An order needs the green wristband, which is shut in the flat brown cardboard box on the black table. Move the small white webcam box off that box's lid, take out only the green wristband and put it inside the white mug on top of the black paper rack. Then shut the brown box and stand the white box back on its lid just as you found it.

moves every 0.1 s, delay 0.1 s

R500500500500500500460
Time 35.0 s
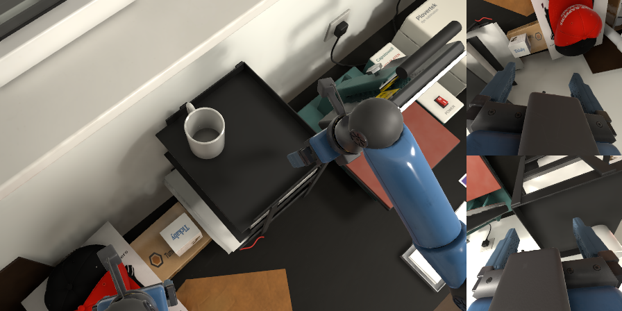C569 R544690329481596522417496444094e603668261 L463687258483597520404489473094e520666192

R501498500500504501460 L501499501500504501500
R503496500499509503460 L503498502499510504500
R506494500498517506500 L506496504499518507500
R508492500498524509460 L508495506498525510500
R510490500497529511460 L510494507497530513500
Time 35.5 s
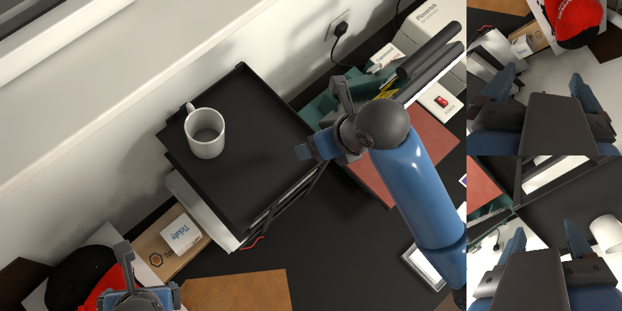C569 R546688329479595525408490461060e604669261 L464686260480595522402481493094e522667192

R511489500496532512460 L511494507496533514500
R512488500496533513460 L511493507496534515500
R512489499496534514470 L511493507495535515500
R512489498495534515500 L510493507494534516500
R512489498495533515500 L511493506494533517500
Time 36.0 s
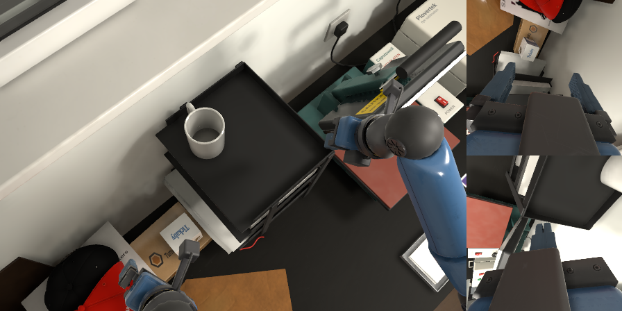C569 R552682329473591533409465522000e609673258 L470683264471591530426459553094e527671191

R512488498495532515500 L512492506494533517500
R513488497494532516500 L512491505493533518500
R513488497494532517500 L512490504492533519500
R513488496493532517500 L512490504492532519500
R513488495493531518500 L512490504492531519500
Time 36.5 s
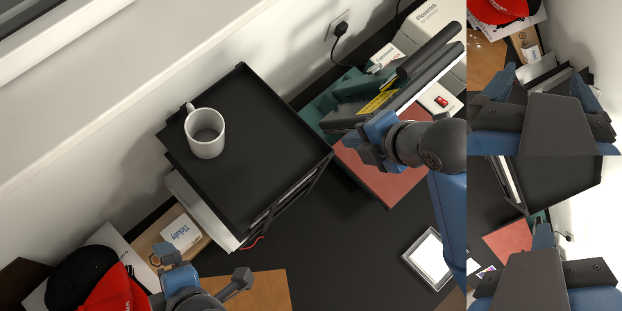C569 R559675327469586541452448571000e613677255 L477678267463584540488453588094e533675188

R513487495493530518500 L513489503491530520500
R514487495493530519500 L513489502490530521500
R514487495493530520500 L513489502490530522500
R514488493492530520500 L513489501491528521500
R514487493492529520500 L512489501491525520500
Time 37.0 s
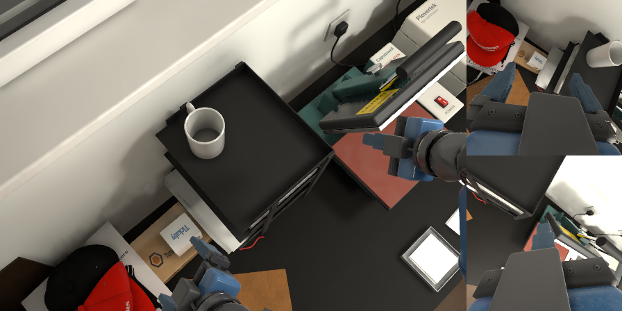C569 R566668325465579549518454587000e618680251 L484673268457576549553477582094e539678185

R514487493492529521500 L509492501493519516500
R514487492492528522500 L506494500495513511500
R514488492492526521500 L504496500497508507500
R512489492492523519500
R510492494494519515500
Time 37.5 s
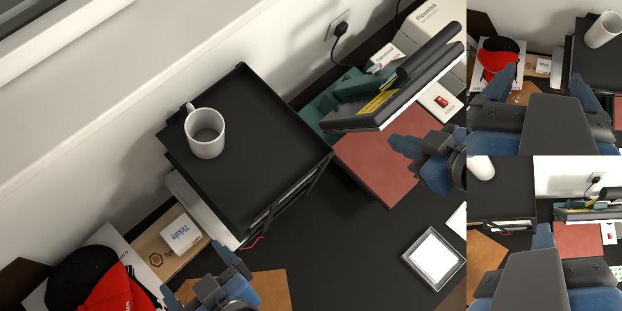C569 R574661320462573557573485567000e622683247 L488669269454570554576500565094e542680183

R507494496496513511500
R504496497498507506500
R501499499499503502500
R500500500
hold
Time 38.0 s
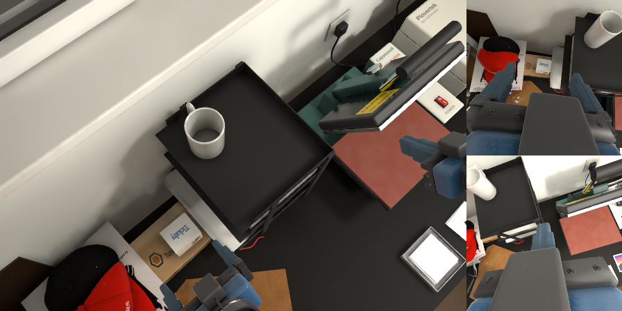C569 R577659319462571560584500554000e624684245 L488669269454571554576500565094e542680183

hold
R500501500 L500501500
R500503500e500504500 L500503500e500504500
R500507499e500508501 L500507499e500508500
R500511500e500512501 L500511499e500512501
R500514500e500515501 L500514500e500514501
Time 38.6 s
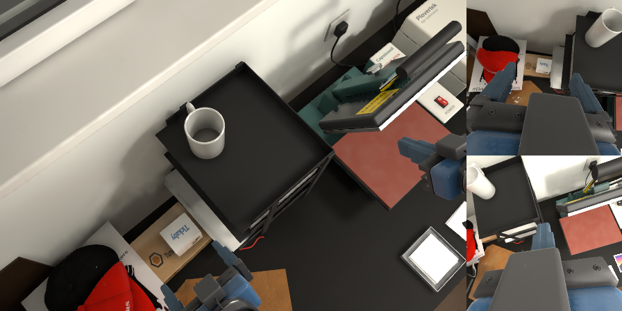C569 R577662319462571560584500554000e624685245 L487671268454570554576500565094e542682183

R500517500e500518501 L500518500e500518501
R500520500e500521500 L500521500e500520500
R500524500e502522498 L500524500e501522499
R500527500e503523495 L500526500e501522497
R500523499e502522497 L501523500e501521499
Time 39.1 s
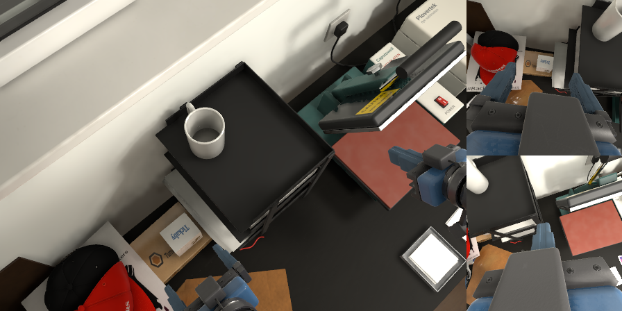C569 R577675319462571560584500554000e624698244 L487685269454571554576500565094e542695182

R501521499e501521499 L501520500e500521500
R500520500e500520501 L500519500e500520501
R500520500e500520501 L500520500e500520500
R500518500e499520501 L500519500e499520501
R500519500e500520501 L500519500e499520501
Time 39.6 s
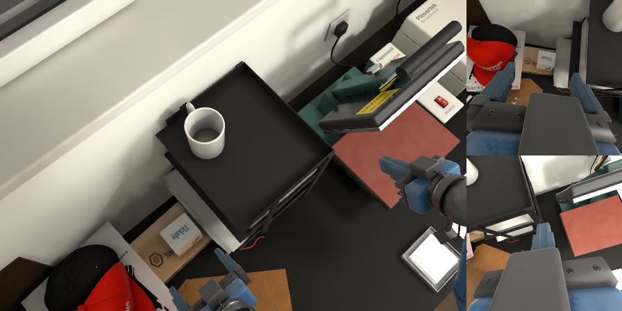C569 R577685319462571560584500554000e625707244 L488695269454571554576500565094e543704182

R500521500e501521500 L500520499e500520500
R500520500e500520500 L500520499e500520500
R501519499e500520501 L500519500e500520501
R500520499e500521500 L500520500e500520501
R500520500e500521500 L500520500e500521500
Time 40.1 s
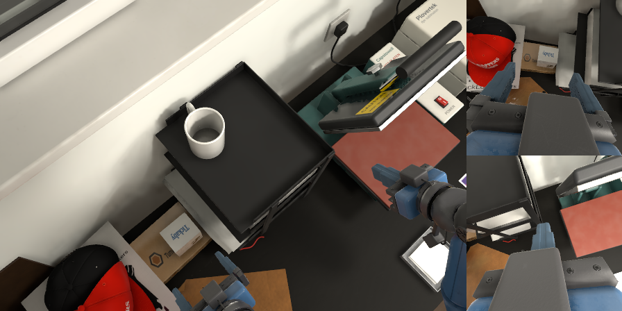C569 R577698319462571560584500554000e625721244 L487707269454571554576500565094e542717182

R500519500e500520501 L500520500e500520501
R500520500e501520500 L500521500e500520500
R500521500e501520499 L500520500e500520500
R500520500e500520500 L500519499e500520500
R500518500e500520501 L500518499e500520501
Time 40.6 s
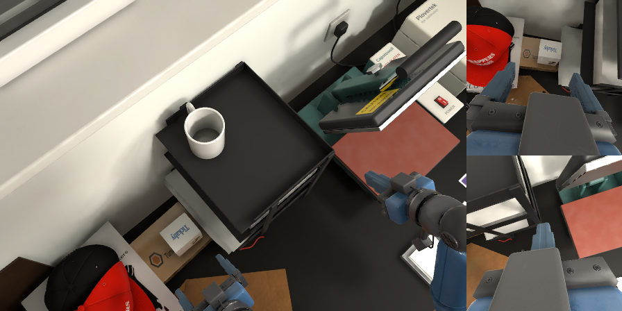C569 R577708319462571560584500554000e625730244 L487717269454571554576500565094e542726182

R500520500e500520500 L500520500e500520500
R500520500e500520500 L500520500e500520500
R501519499e500520501 L501519500e500520501
R501519499e500520501 L501519500e500520501
R500520500e500520500 L500520500e500520500
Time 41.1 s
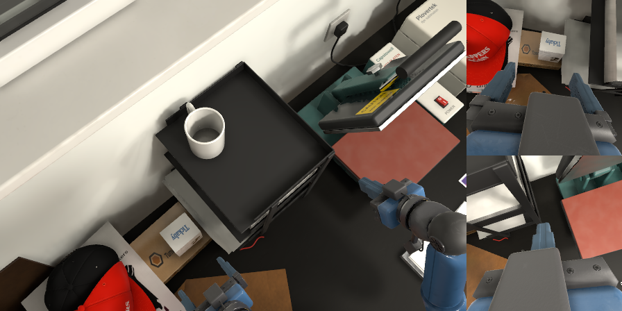C569 R577719319462571560584500554000e625741244 L488728269454571554576500565094e542737182

R500520500e500520500 L500520500e500520500
R500520500e500520500 L500520500e500520500
R500520500e500520500 L500520500e500520500
R500519500e500520501 L500519500e500520500
R500520500e500520500 L500520499e500520500
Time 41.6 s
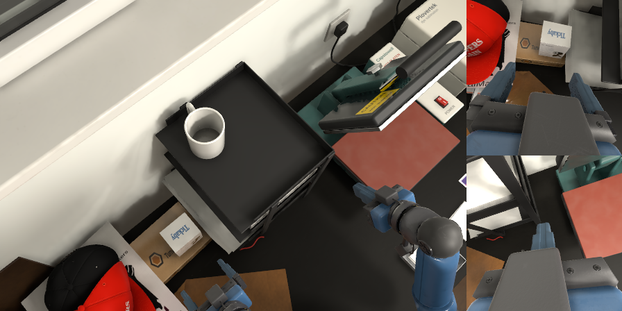C569 R577730319462571560584500554000e625752244 L487740269454571554576500565094e542748182

R500519500e500520500 L500519499e500520500
R500520499e500520500 L500520500e500520500
R500520499e500520500 L500520500e500520501
R500518500e499520501 L500518500e499520501
R500515500e498518504 L500515500e499519503
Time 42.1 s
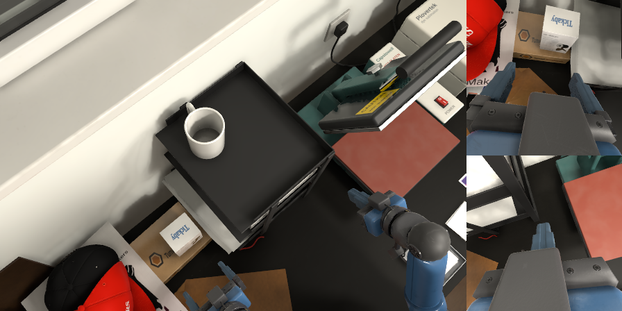C569 R577741319462571560584500554000e625763244 L487751268454571554576500565094e542760182

R500512500e498516505 L500512500e498516503
R500508500e499510503 L501508500e499510502
R501504500e500505500 L501504500e500505500
hold
L500501499
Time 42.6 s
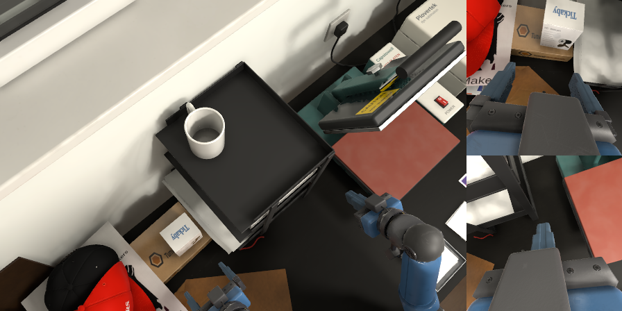C569 R577746319462571560584500554000e624770246 L488755269454570554576500565094e542766183

hold
hold
hold
L496502508
L492504517
L488506527
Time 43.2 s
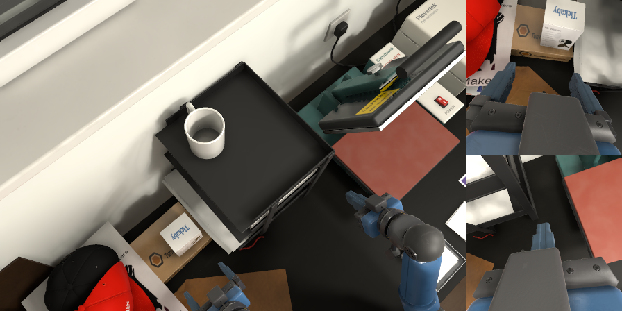C569 R577746319462571560584500554000e624770245 L486756271454571554576500565094e541765185

L484508535
L481509539
L481510538500500500500
L481513532
L482515526
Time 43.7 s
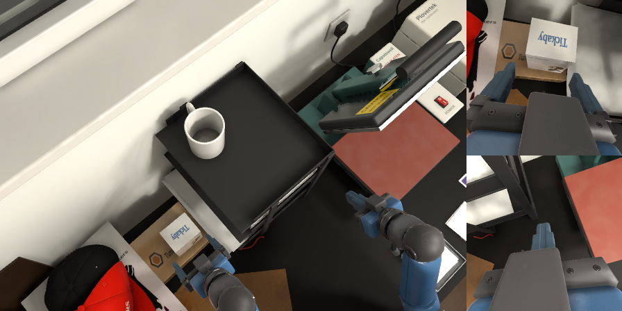C569 R577746319462571560584500554000e624770245 L477761290454571554576500565094e535757196

L483515521
L485513518
L488511514
L491509509
L495504505
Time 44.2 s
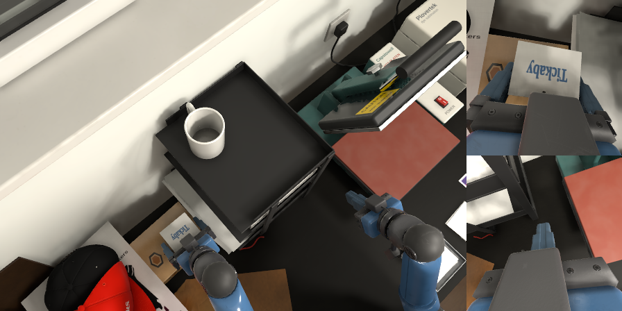C569 R577746319462571560584500554000e624770245 L469768300454571554576500565094e532752201

hold
hold
L500500499500500500497
hold
hold
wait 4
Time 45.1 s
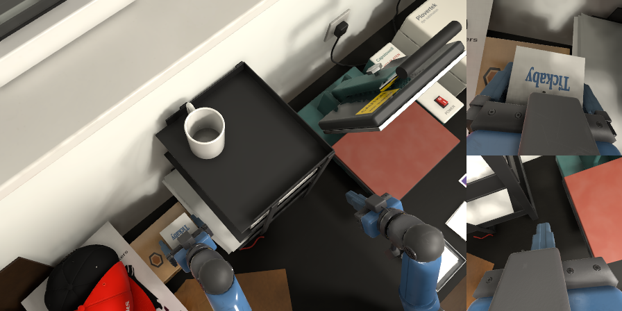C569 R577746319462571560584500554000e624770245 L468769301454571554576500565094e531751202

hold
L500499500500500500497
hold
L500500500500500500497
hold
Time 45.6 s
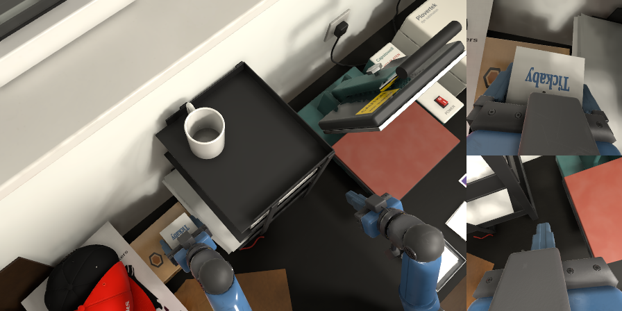C569 R577746319462571560584500554000e624770245 L468769301454571554576500565086e531751202

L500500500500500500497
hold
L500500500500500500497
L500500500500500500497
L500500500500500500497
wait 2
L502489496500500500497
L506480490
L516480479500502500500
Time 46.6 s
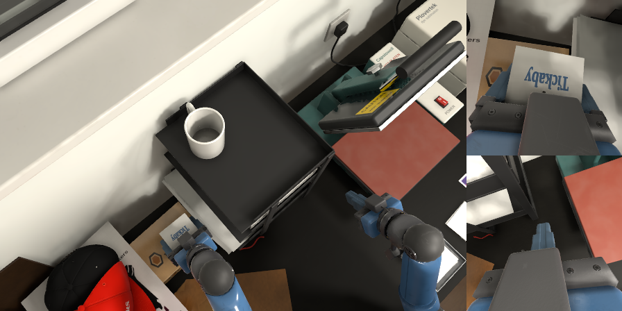C569 R577746319462571560584500554000e624770245 L469766300454571554576500565085e531751202

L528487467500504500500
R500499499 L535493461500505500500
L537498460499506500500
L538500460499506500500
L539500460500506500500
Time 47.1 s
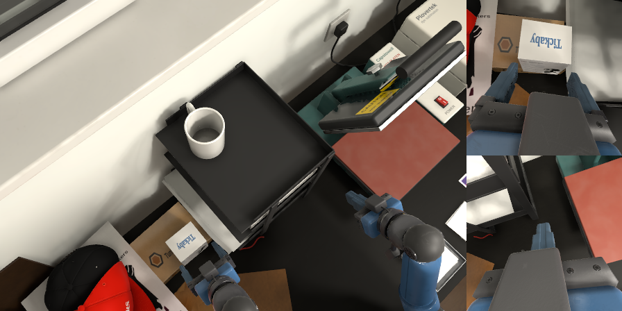C569 R577746319462571560584500554000e624770245 L487761279459571558582500558083e541765186

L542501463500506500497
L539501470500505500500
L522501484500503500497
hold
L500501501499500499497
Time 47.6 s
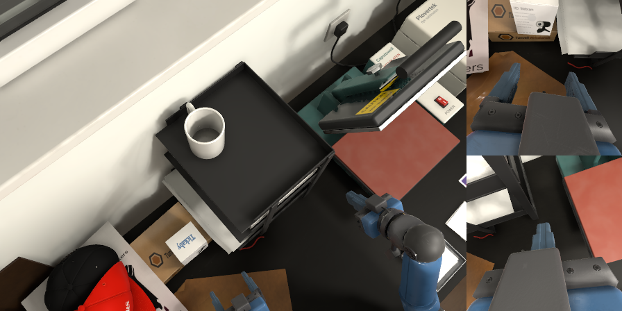C569 R577746319462571560584500554000e624770245 L502761266463570561586500552079e548771174

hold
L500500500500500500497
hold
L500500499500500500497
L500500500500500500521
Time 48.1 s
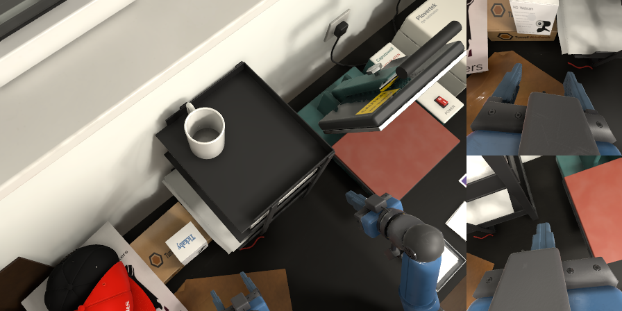C569 R577746319462571560584500554000e624770245 L502762266463571560586500552070e548771175

hold
hold
hold
hold
hold
hold
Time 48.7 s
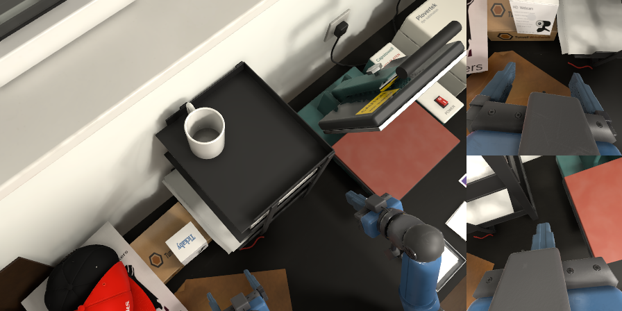C569 R577746319462571560584500554000e624770245 L502762267463571560586500552094e548771175

hold
L493499506500498500500
L485498514500496500500
L475498521500495500500
L468498527500493500500
L466498530500492500500
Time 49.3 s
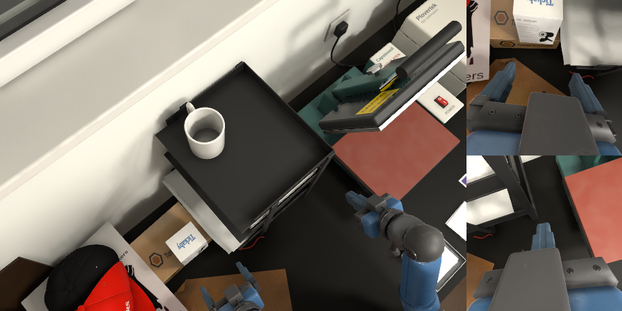C569 R577746319462571560584500554000e624770245 L493761274460571558582500557094e543767183

L467499531500493500500
L471505528500495500500
L476511524
L480514521
L484514519
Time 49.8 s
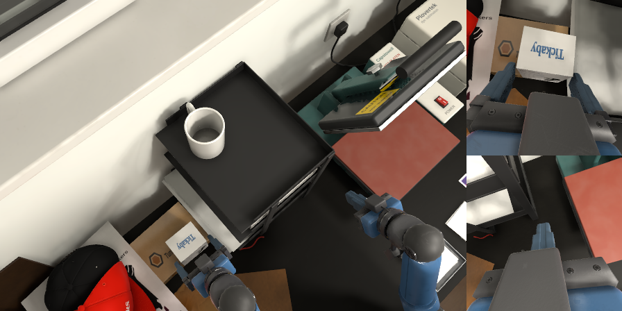C569 R577746319462571560584500554000e624770245 L479763288455571554577500564094e537760193

L488512515
L491509511
hold
L499501501
hold
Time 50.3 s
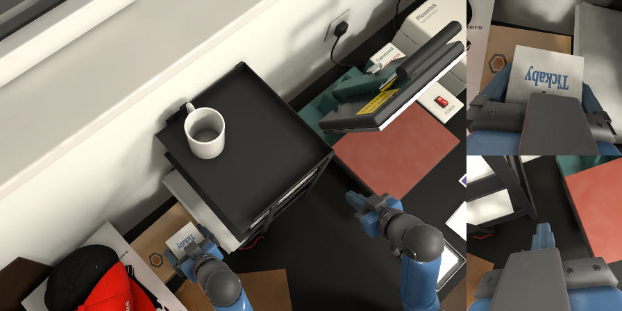C569 R577746319462571560584500554000e624770245 L472769295455571554577500564094e534756197

L500500500500500500497
L500499500
hold
hold
L500500500501500500497
hold
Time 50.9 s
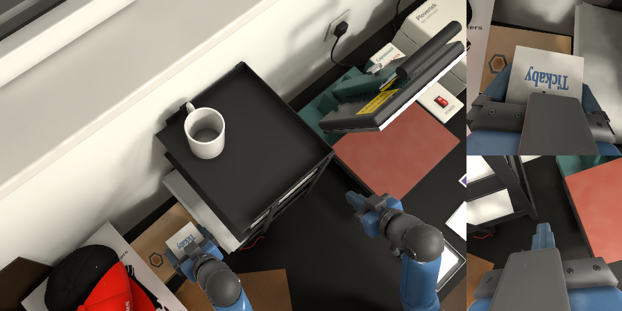C569 R577746319462571560584500554000e624770245 L472769295455571554577500564091e534756197

L500500499500500500497
hold
L501499500500500500497
hold
L500499500500500500497
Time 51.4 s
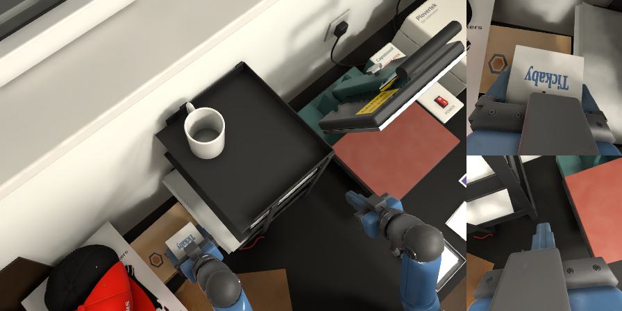C569 R577746319462571560584500554000e624770245 L472769295455571554577500564085e534756197

L500499500500500500497
L500499500500500500497
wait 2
L500499499500500500497
L500498499
L502490496
L505481491
L515481481500502500500
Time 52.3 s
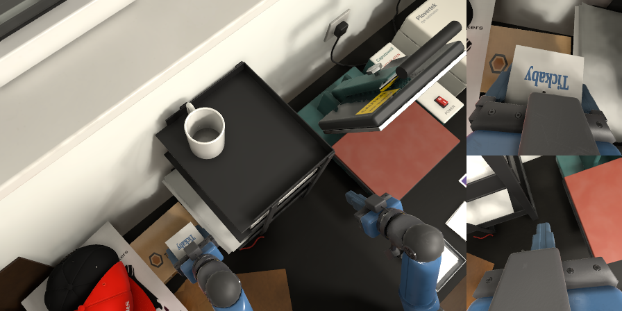C569 R577746319462571560584500554000e624770245 L473767294455571554577500564085e534756197

L526486471500504500500
L533492465500505500500
L536497463500505500500
L537500462500506500500
L538500464500506500500
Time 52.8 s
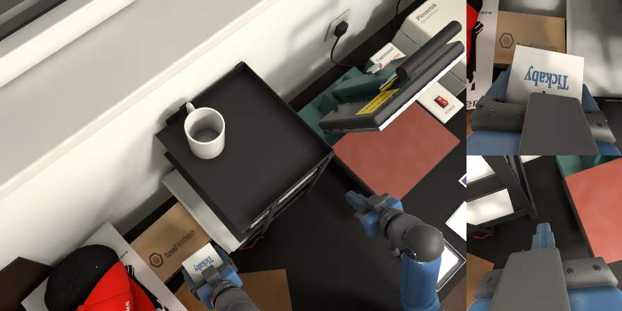C569 R577746319462571560584500554000e624770245 L489761277459571558582500558085e543767183

L542501470499506500500
L547503480499507500500
L550507497500507500500
L550510512500507500500
L547511522500506500500
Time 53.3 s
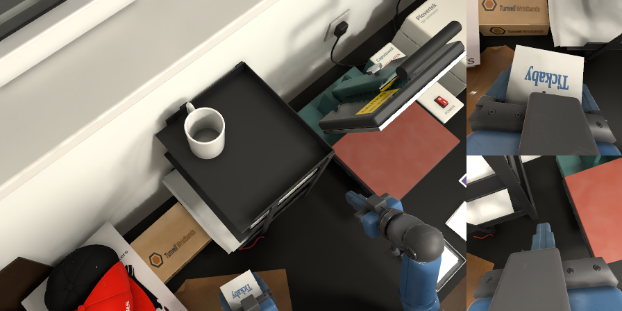C569 R577746319462571560584500554000e624770245 L510762267466570562587500549085e551772172

L544510528500506500500
L544510530500506500500
L544510529500505499500
L543510529500505499500
L541511528500505500500
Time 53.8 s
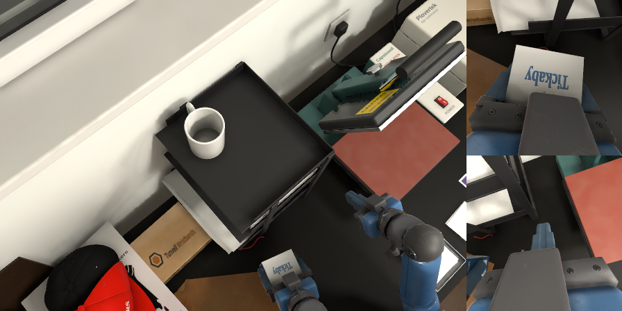C569 R577746319462571560584500554000e624770245 L535768281472571565592500539085e558771177

L533516522500505500500
L522520515
L511520507
L503516501501501500500
L500509499
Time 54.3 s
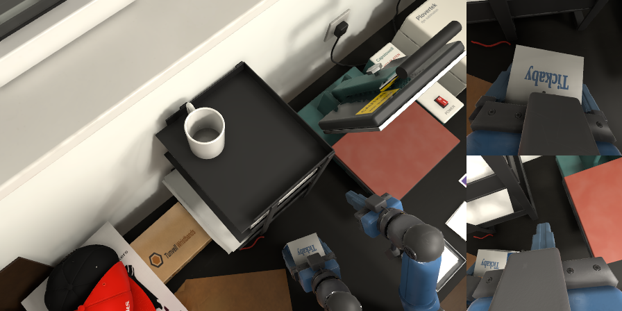C569 R577746319462571560584500554000e624770245 L550778292476571566594500533085e562770180

hold
L500499500
hold
L500500500500500500509
hold
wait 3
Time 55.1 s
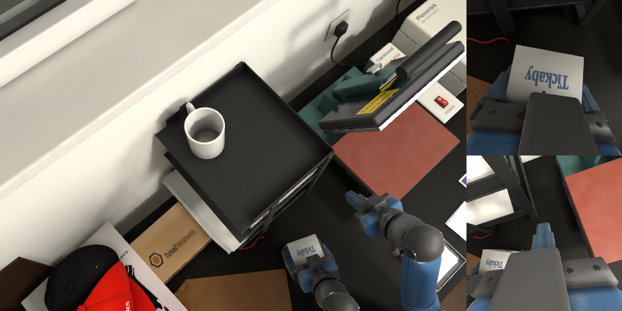C569 R577746319462571560584500554000e624770245 L550780292477570567595500533085e562771179

hold
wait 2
L500498499
L501488498
L502477497
L502463495
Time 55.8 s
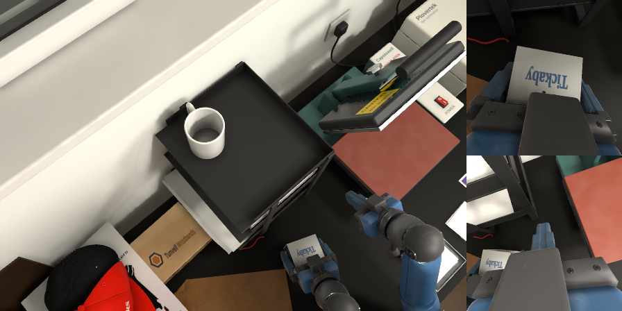C569 R577746319462571560584500554000e624770245 L550777291477570567595500533094e562770180

L500455491
L488459485500497500500
L473469480499493500500
L462478475499491500500
R498500499 L455485472500490500500
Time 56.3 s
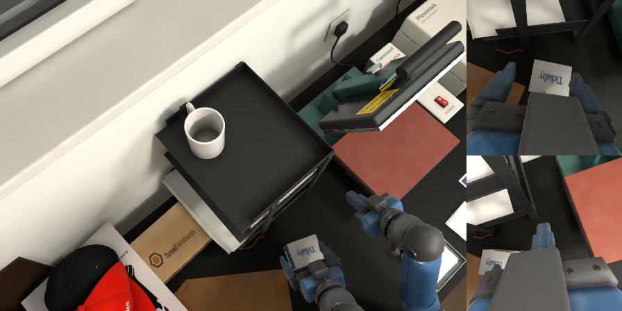C569 R577746319462571560584500554000e624770245 L543757283473571565592500539094e560768185

R490502494500499500500 L452488471500489500500
R479504487501497501500 L452488472500489500500
R467506481502495501500 L452489472500489500500
R458508475502493502500 L451490473500489500497
R453509473502493502500 L449492481500490500500
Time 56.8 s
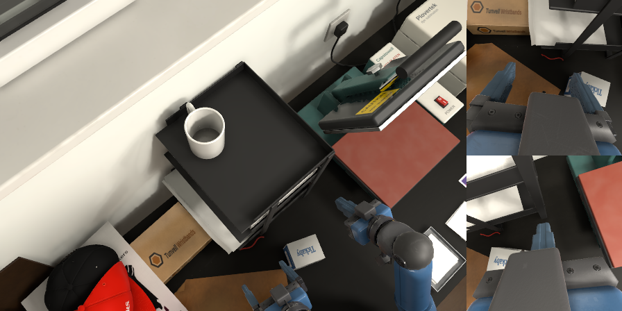C569 R566748312458569559581500559000e621771240 L517750268461571559583499556094e551769182

R452509472502493502500 L448495493499491501500
R452509472502492502500 L450501509499493501500
R452510472502492502500 L454506522500495500497
R452510472502492502500 L458509532500497500500
R453510472501492502500 L462510537500498500497
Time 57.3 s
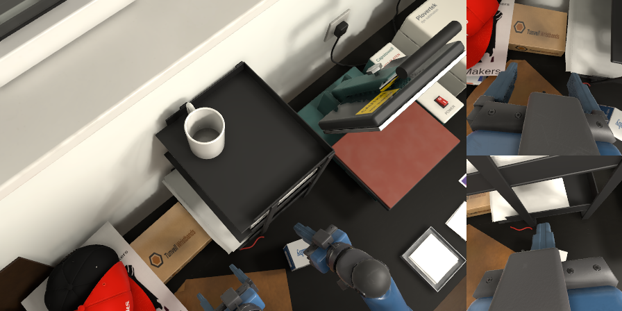C569 R539753297448565555572500569000e616771233 L490750270453571552575500566088e541763189

R453512473501492502500 L464511539
R453516475502492503500 L465512539500499500497
R456525481502492503500 L465512539
R462534488502493502500 L465512539500499500500
R470540496502493502500 L465513539
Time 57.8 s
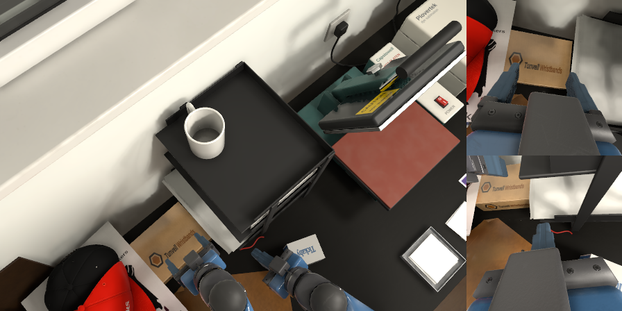C569 R514764284438562549561500579000e612771229 L469757291452572550573500568082e530751201

R477542502501494502500 L467515539
R486534505500496502500 L470518535
R492523504500497502500 L474519530
R496513503 L480517524501500500500
R499505501 L486514518
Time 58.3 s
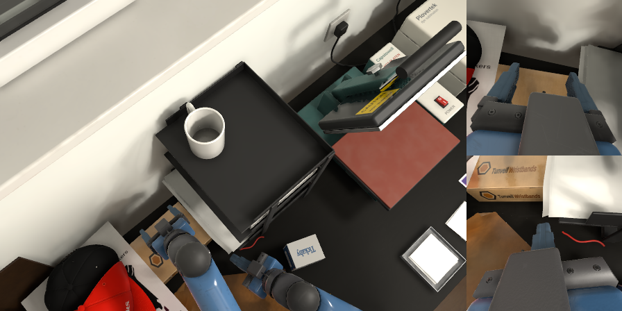C569 R504781285432559544555500584000e614771229 L452766309452572550572500569082e521732213

L493509511
hold
hold
hold
hold
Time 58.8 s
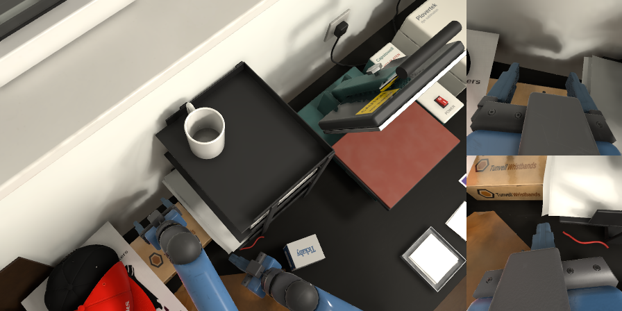C569 R504782285432559544555500584000e614771229 L449769313452572550572500569082e519727215

hold
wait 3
R498499502 L499508502
R495499503 L498517503
L500518500499500500500
L504513495498500499500
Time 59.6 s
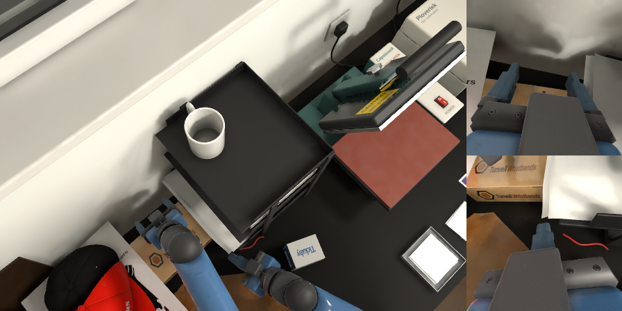C569 R503782286432559544555500584000e613771229 L449774314452572550572500569082e518724216

L510507490496500497500
L515504485495500495500
L517504482494500494500
L517504482493500493500
L515503484494500494500
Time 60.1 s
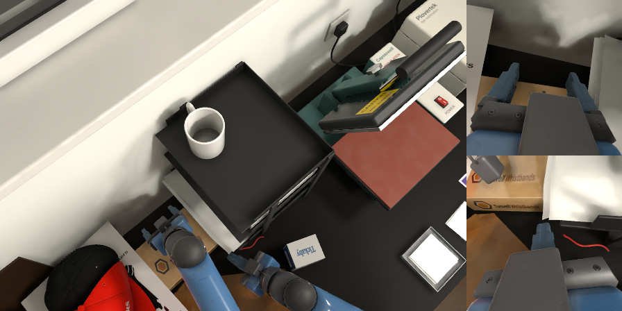C569 R503782286432559544555500584000e613771229 L455777307458579544572500569082e521733212

L513503487495500495500
L508502492
hold
hold
hold
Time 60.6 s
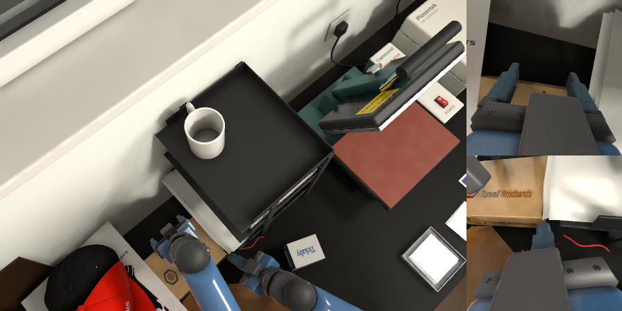C569 R503782286432559544555500584000e613771229 L459778303462584540572500569082e522736211

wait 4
R498500502 L500501500
R496500504 L500503500
R495500504 L500506500
R495499503 L500507499
R496498503 L501508499
